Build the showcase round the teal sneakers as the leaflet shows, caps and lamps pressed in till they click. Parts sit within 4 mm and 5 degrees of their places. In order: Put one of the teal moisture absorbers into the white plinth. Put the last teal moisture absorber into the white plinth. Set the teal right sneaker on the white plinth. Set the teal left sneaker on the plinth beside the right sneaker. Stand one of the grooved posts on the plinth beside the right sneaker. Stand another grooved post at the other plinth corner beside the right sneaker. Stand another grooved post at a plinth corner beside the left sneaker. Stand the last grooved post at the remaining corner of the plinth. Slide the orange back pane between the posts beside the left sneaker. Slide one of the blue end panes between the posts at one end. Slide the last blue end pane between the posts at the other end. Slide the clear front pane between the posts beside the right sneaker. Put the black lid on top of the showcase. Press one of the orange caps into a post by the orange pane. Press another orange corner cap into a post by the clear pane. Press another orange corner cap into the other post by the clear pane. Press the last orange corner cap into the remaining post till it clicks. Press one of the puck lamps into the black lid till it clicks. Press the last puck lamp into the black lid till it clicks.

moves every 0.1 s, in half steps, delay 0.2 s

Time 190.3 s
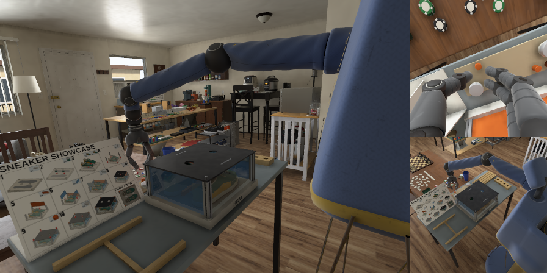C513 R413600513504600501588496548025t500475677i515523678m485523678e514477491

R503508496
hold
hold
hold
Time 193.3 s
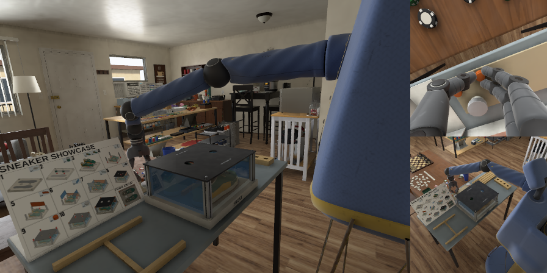C513 R413613513503600501588496547007t500485675i515515677m485514678e512488488

R530434504500506500500i500481491
R553430509500510500500
R571428516500514500500
R578430517500516498500
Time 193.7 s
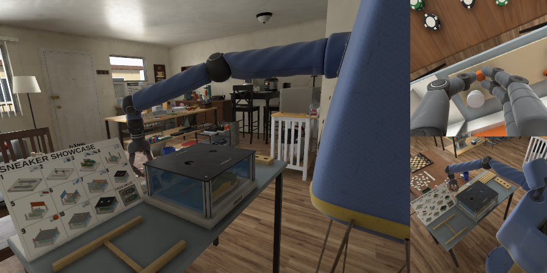C513 R416603514503600502589497545007t500485675i515514677m485514678e519476499

R580432519498516498500
R580434517499516496500
R584434518499516496500
R584436518499516496500
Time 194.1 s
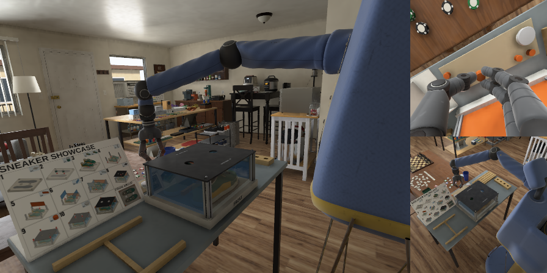C513 R433589518503600502594497535007t500485675i515514677m485514678e536464515

R584436520498518498500e565448541
R584438520498518498500e566436533
R586438520499518496500e568444532
R588438520499518496500
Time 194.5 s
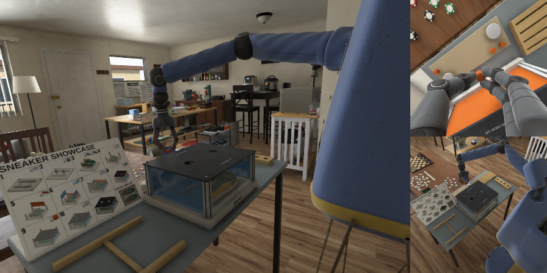C513 R452574523504600502598496521007t500485675i515514677m485514678e553451526

R588440520499518496500e573454528
R588442520499518496500e572444520
R586444520498518498500e572452520
R584450520498516498500
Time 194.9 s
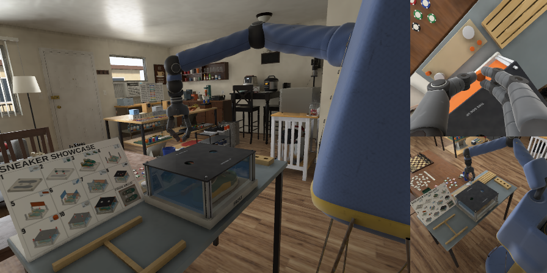C513 R469563527505600501599495510007t500485675i515514677m485514678e570439532

R574466516499514496500
R559488512499512496500
R531512506
R508526499
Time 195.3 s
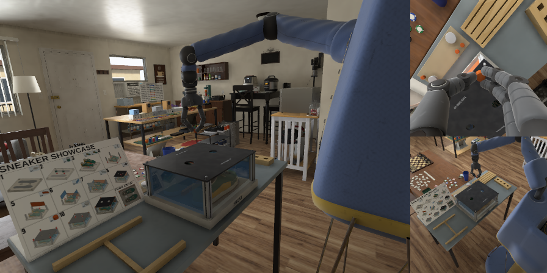C513 R485555531506600500600494499007t500485675i515514677m485514678e585435537

R499522496
hold
R502498498
hold
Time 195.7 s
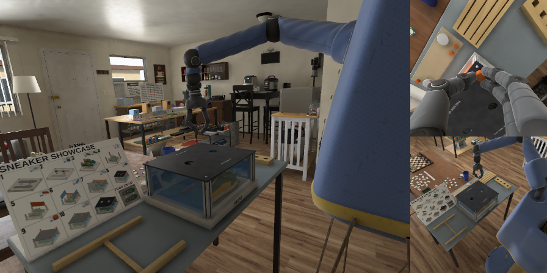C513 R487559532507600499600493497007t500485675i515514677m485514678e585437538

hold
hold
hold
hold
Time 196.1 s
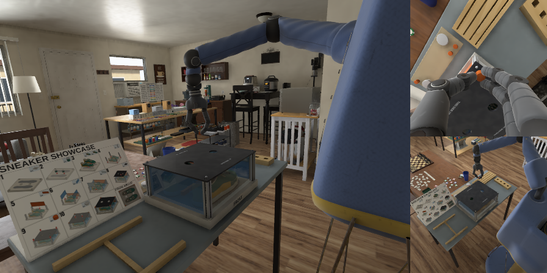C513 R488559532507600499600493497007t500485675i515514677m485514678e585437538

R496516499498500498500t500523489m500479490
R492534503
R492542503498500498500
R494534503498500498500
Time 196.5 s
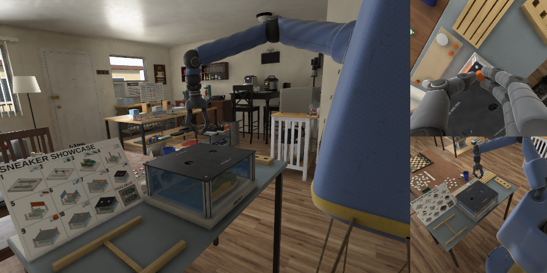C513 R487562532508600498600492497007t500485675i515514677m485514678e583440538

R498524500
R500516498
R503510496
R501508496
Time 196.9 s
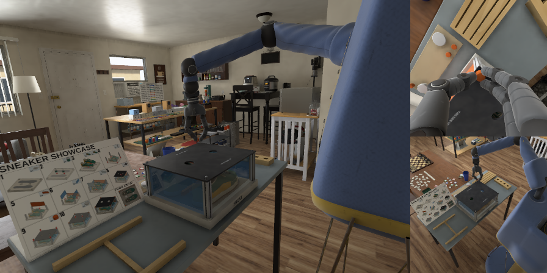C513 R486569533510600497600490498007t500485675i515514677m485514678e580444539

R500510498e492508499
R500514498e492508499
R501520496
R500524498t500524488i500481492m500480491
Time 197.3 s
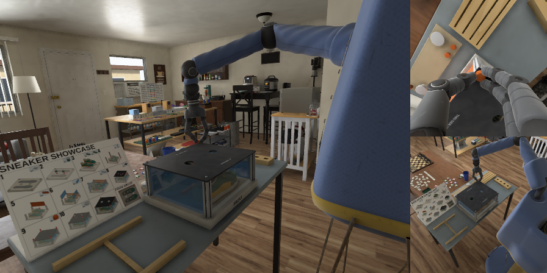C513 R486571533509600497600491498006t500485675i515514677m485514677e580444538

R500526498
R502524498
R503512496
R505502497
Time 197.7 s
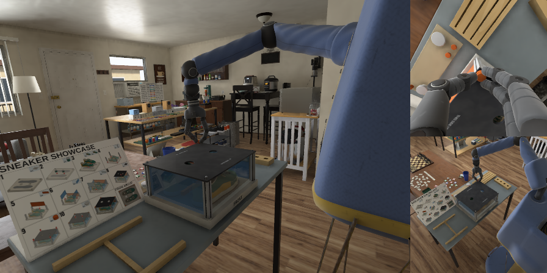C513 R486571533508600497600491498006t500487674i515516677m485515677e580444539

R503494496
R503490496
hold
R501488496
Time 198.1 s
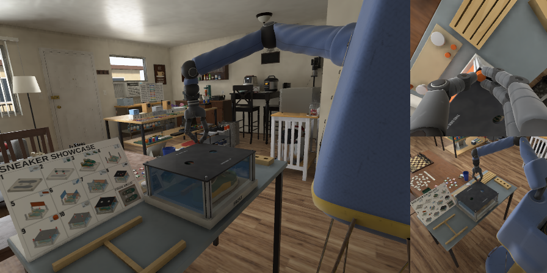C513 R486571533509600497600491498007t500486675i515515677m485515677e580444538

hold
hold
hold
hold
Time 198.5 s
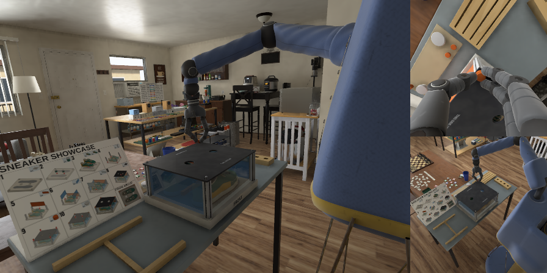C513 R486570533509600497600491498007t500486675i515515677m485515677e580443538

R501500496
R501504496
hold
hold
Rt500518491i500486494m500485494
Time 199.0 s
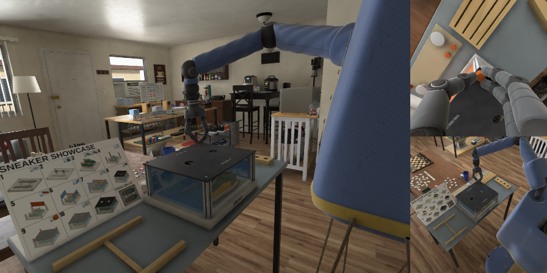C513 R486571533509600497600491498007t500486675i515515677m485515677e580444539

Rt500506497i500495498m500495498
Rt500499500i500501500m500501500
Rt500498500i500502500m500502500
Rt500497500i500503500m500503500
Rt500496500i500504500m500504500
Rt500494500i500506500m500506500
Rt500495501i500506500m500507500
Rm500504500
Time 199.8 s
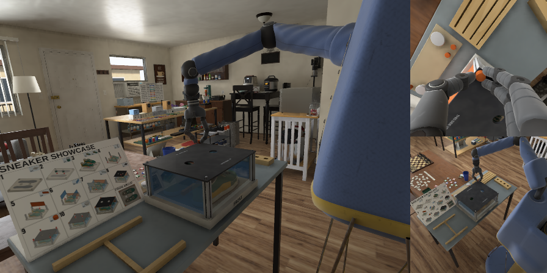C513 R486571533509600497600491498016t500481675i515519677m485519678e580444538

Rt500498501i500501500m500501500
R500494498i500500501
R500474498
R494452497500504500500
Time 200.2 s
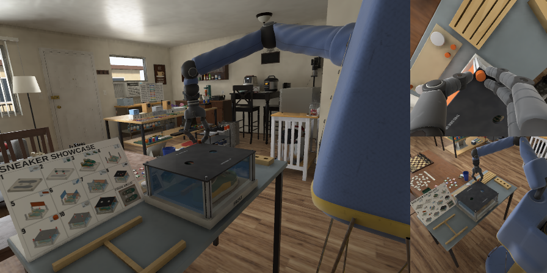C513 R486571533509600497600491498025t500476676i515524678m485523678e580444538

R472438500500514502500
R451442503502526502500
R437458505502532502500
R428478506504534503500
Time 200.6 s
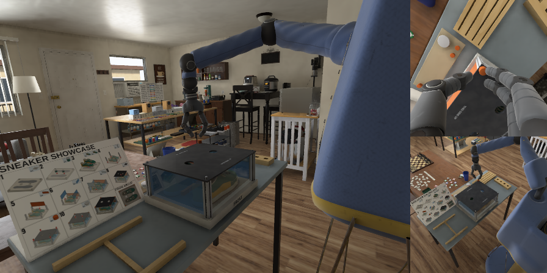C513 R481560534508600497599492487025t500476676i515524678m485523678e578440536

R428506506504536503500e440522478
R431532505503536505500
R441560506503530505500
R453582506503524505500
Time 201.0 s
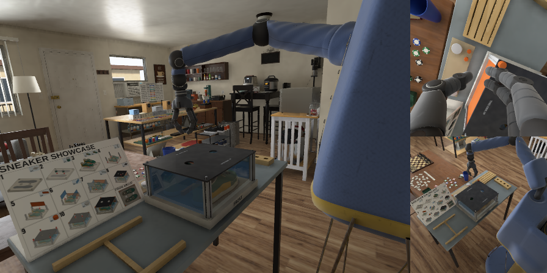C513 R465561536505600497592494462025t500476676i515524678m485523678e566444532

R465594501504518503500
R478602501504512503500
R486602498502508502500
R492600499e476566497
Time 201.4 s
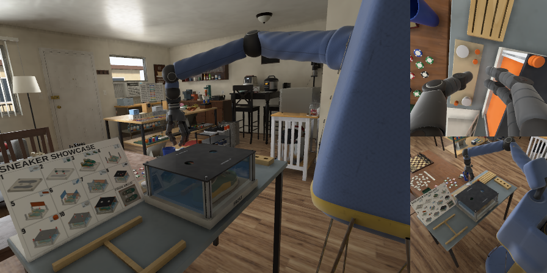C513 R457583537504600498586495449025t500476676i515523678m485523678e557458531

R496588497502502502500
R498570498
R501552496
R503538496
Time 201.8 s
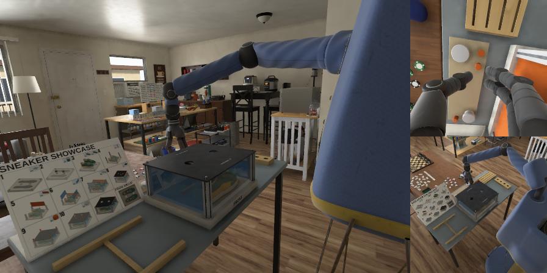C513 R456599538504600498585496447025t500476676i515523678m485523678e554469530

R501522496
hold
R500498498
hold
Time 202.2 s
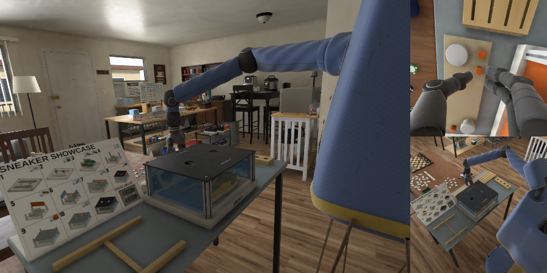C513 R456605537503600498585496447025t500476676i515523678m485523678e553473530

hold
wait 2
R500514498
R500530500
R500536500
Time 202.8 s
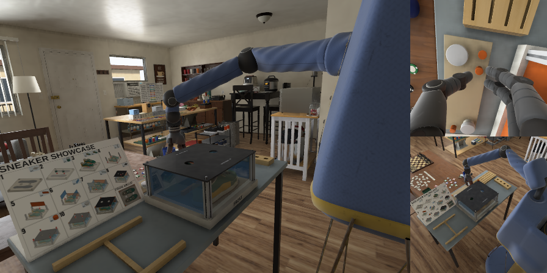C513 R456606538503600498585496447025t500476676i515523678m485523678e553473530

R500530498
R503518496
hold
hold
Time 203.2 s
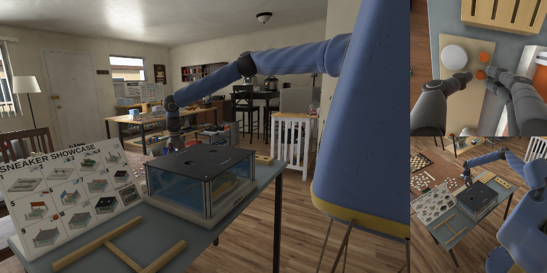C513 R456613538503600498585496448024t500476676i515524678m485523678e552478530

Rt500503501i500495500m500497501
R500498498t500504501m500496501
Rt500504500i500494500m500495500
Rt500506500i500494500m500494500
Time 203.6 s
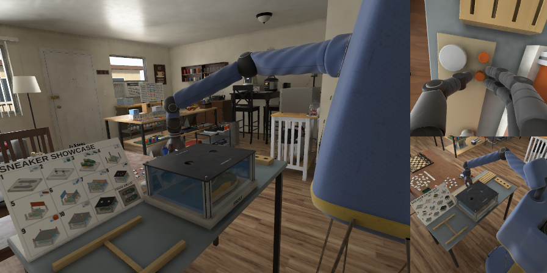C513 R456613538503600498585497447021t500477677i515520678m485521679e552478530

Rt500507500i500494500m500494500
Rt500506500i500494500m500494500
Rt500502499i500498499m500494499
Rt500508497i500495498m500495498
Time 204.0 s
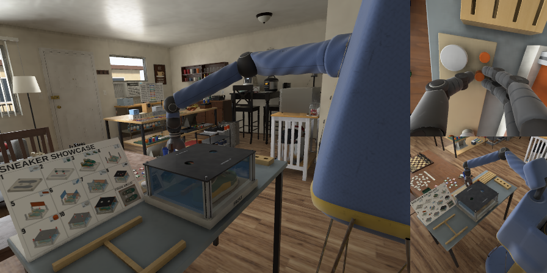C513 R455613538502600498585497447013t500480678i515515679m485516679e552478530

Rt500519492i500488495m500489495
Rt500528486i500481491m500482491
R503494496t500529485i500479490m500480490
R503474496i500478490
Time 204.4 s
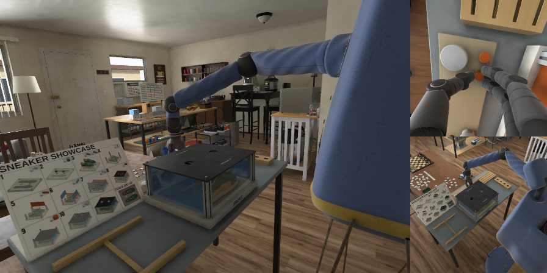C513 R456613538503600498585497447008t500483677i515514678m485514678e552478530

R501448496t500526487m500480491
R503422494
R507406493
R513396492e516438502
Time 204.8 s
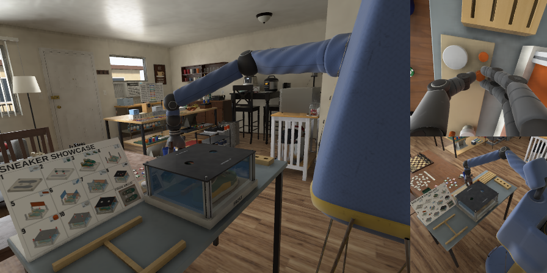C513 R456606538503600498585497447007t500484676i515513678m485513678e554472531

R520394487
R527394481
R536398477
R546402474
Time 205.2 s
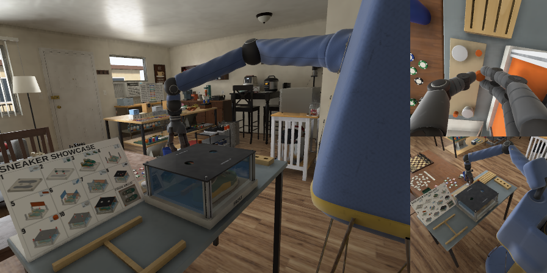C513 R459585536502600499585497447007t500484676i515513678m485513678e561458533

R553408469e545442508
R559414464498500498500e546424500
R568422459e552426501
R575432456e559448508
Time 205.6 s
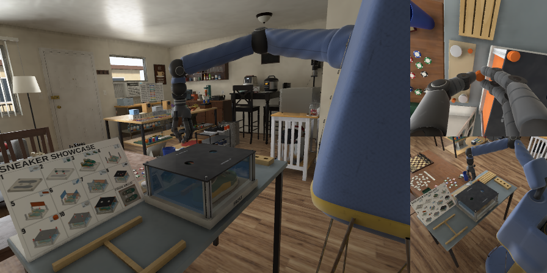C513 R469565531502600499585498447007t500484676i515513678m485513678e573443535

R581444455497500495500e563466513
R585452451e564458507
R588458449e564448501
R590466448e568464505
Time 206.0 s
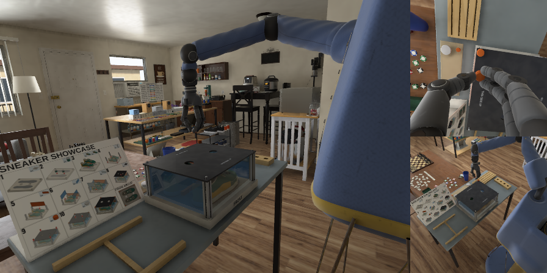C513 R485552522503600498585496447007t500484676i515513678m485513678e588432537

R592472444e571478510
R594480444
R596486447497500495500
R596496447
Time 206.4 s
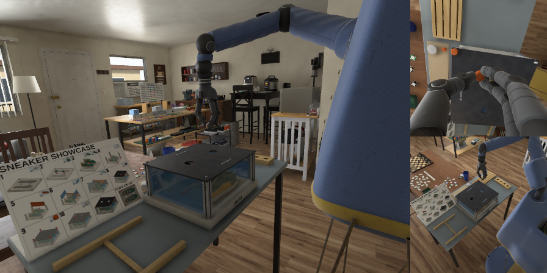C513 R504545511503600498585496447007t500484676i515513678m485513678e604425539

R594502444e565506513
R594506444e563506511
R594512444e563514513
R594522444e559522514
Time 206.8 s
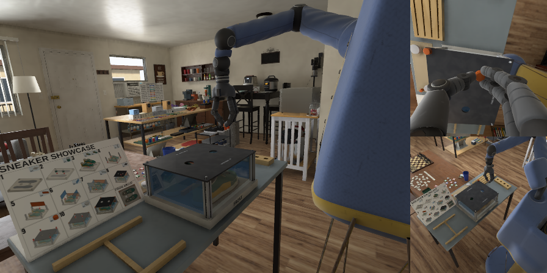C513 R524544501504600497585495447007t500484676i515513678m485513678e618425541

R588530449497500495500e549526513
R568538461e533530513
R544544472e518532515
R523542483
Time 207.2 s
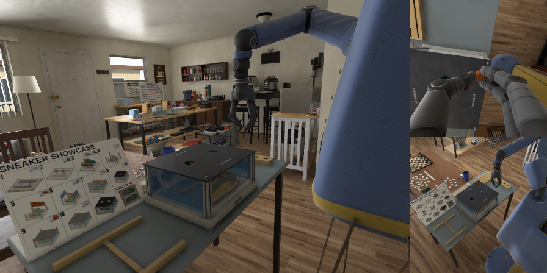C513 R545551489505600497585494448007t500484676i515513678m485513678e628430543

R507538491
R501522496
R500506498
hold
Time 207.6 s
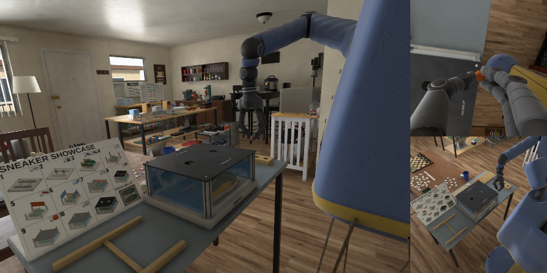C513 R547559488506600496585492448007t500484676i515513678m485513678e627434545

R503498496
R501498496
hold
hold
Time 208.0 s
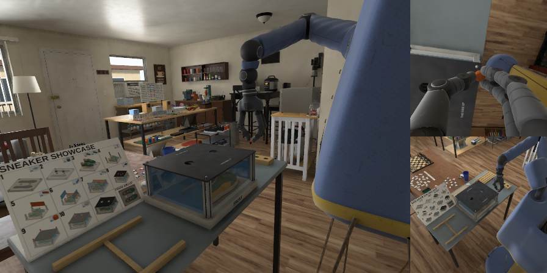C513 R548559488506600496585493448007t500484676i515513678m485513678e627434545

hold
R500516502
R497536508
R497542508498500500500
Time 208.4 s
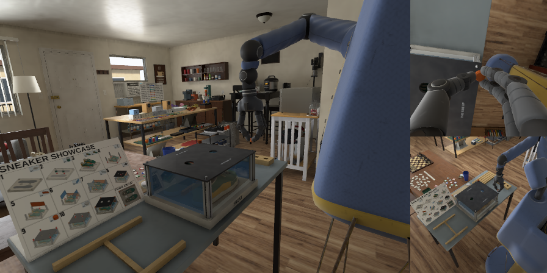C513 R547559488506600496585493448007t500484676i515513678m485513678e627435546

R497536504e499524508
R500524500
R501514496
R501510496
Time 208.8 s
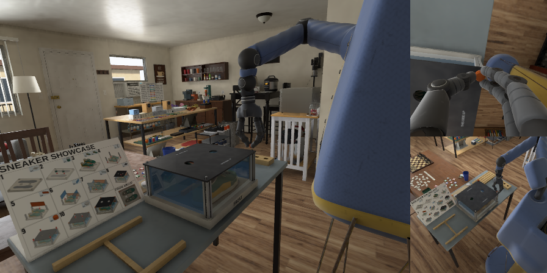C513 R547568490507600495585492448007t500484676i515513678m485513678e625440547

R501510496
R500512498
R500516498
R500522498
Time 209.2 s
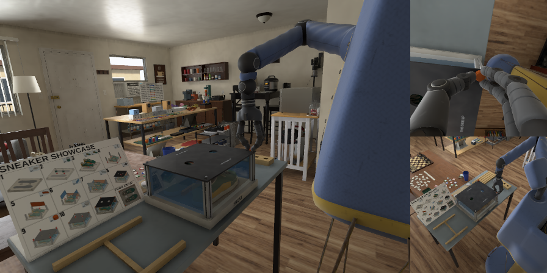C513 R547570489506600495585492448006t500484676i515513678m485513678e624441548

R501528496
hold
hold
R503516496
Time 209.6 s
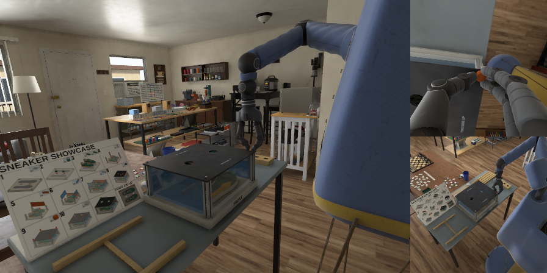C513 R547571490505600496585493448006t500486674i515515678m485515678e624442548

R503504496
R503498496
R503494496
R503492496
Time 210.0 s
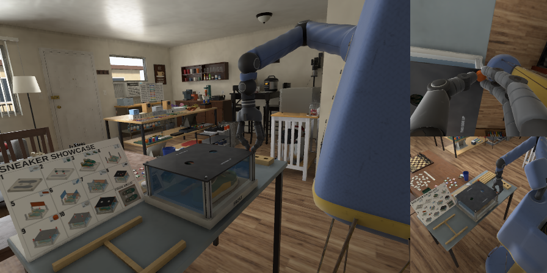C513 R547570490506600495585493448006t500486675i515514678m485514678e624442548

R501492496
hold
hold
R501494496
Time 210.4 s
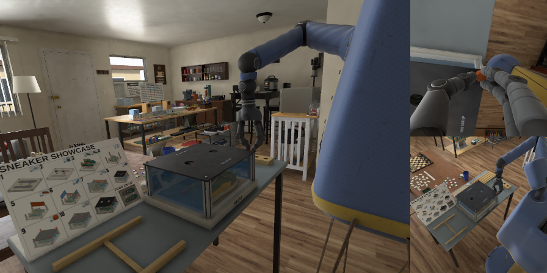C513 R547570490506600495585492448006t500485675i515514678m485514678e625442548

hold
Rt500526487i500479491
hold
hold
R501500496
R501504496
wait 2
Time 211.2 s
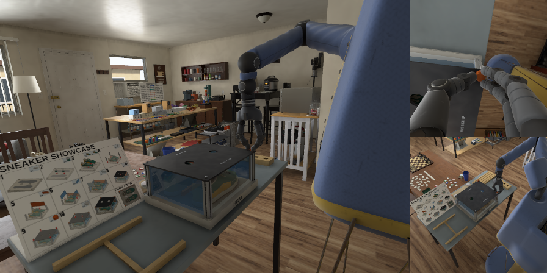C513 R547570489506600495585492448006t500485675i515514678m485514678e624442548

Rt500513494i500489496m500489496
Rt500501500i500499500m500499500
Rt500498500i500501500m500501500
Rt500497500i500503500m500502500
Rt500496500i500504500m500503500
Rt500493500i500508499m500507499
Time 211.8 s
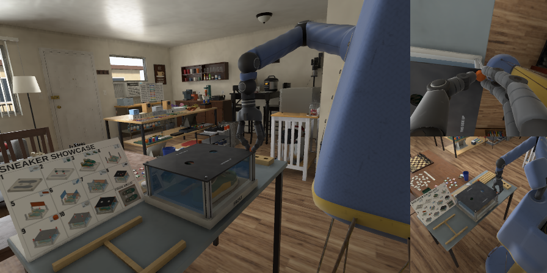C513 R547570489506600495585492448010t500483675i515516679m485516678e624442548

Rt500491501i500509500m500508500
Rt500490502i500506500
Rt500491502i500502500m500502500
Rt500491502i500499500
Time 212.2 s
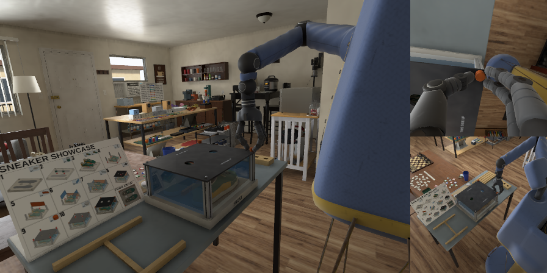C513 R547570489506600495585492448023t500478675i515524678m485523678e624442548

R498488500t500492502e506490497
R496466499500502500500t500493502
R481446509500508500500t500500501
R456442526500516500500t500505500
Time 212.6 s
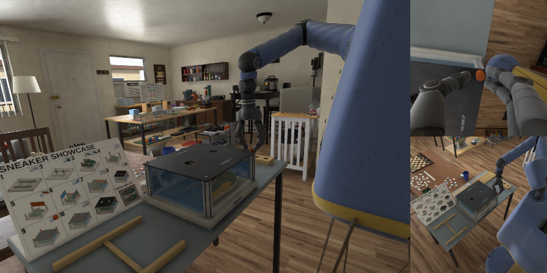C513 R547567490506600495585492447031t500470677i515523678m485523678e625439547

R431446543500524500500e485476490
R418454551502528500500t500504499e473478490
R413460557502530500500e465484491
R413464557502532500500e461488493
